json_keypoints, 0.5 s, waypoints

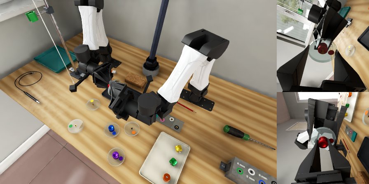R 346 -5 190, -1 100 0, 18 0 -98, 24. L 342 19 190, 3 -100 -2, -21 1 -98, 69. Camera 618 311 634, -53 -35 -77, -54 84 -1
{"right": {"points": [347.1, -124.6, 189.8, 342.1, -4.7, 211.6, 349.9, -4.6, 168.3]}, "left": {"points": [337.7, 139.1, 191.5, 332.1, 19.5, 146.3, 351.2, 18.8, 233.1]}}

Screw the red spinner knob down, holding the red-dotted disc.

{"right": {"points": [347.5, -122.8, 188.7, 363.1, -2.8, 202.2, 331.0, -2.7, 177.1]}, "left": {"points": [340.9, 140.7, 189.8, 374.9, 21.3, 166.5, 313.5, 20.2, 216.0]}}
